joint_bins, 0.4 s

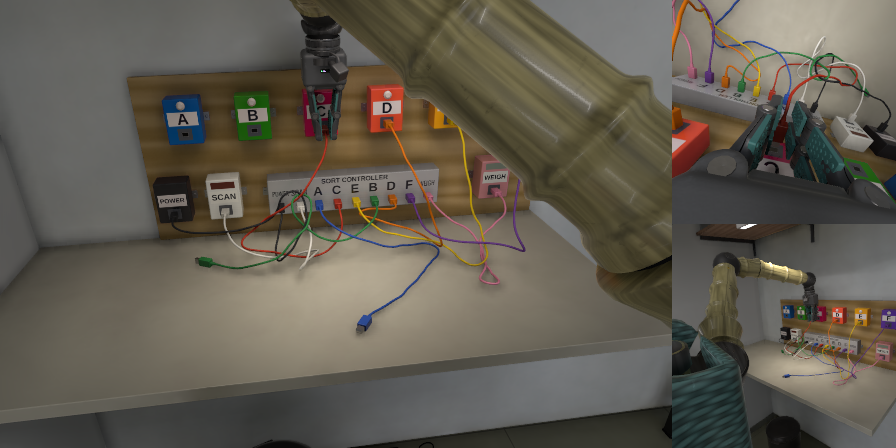R joints 129 17 -81 83 51 -71 -13, 467 -906 273, 2 -9 -100, 98 19 0, 16. Torso joints 608. Base. Camera 386 39 527, 6 -89 -44, -100 -6 -3

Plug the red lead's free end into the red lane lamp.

129 138 130 111 120 107 136 0 128 128 128 128
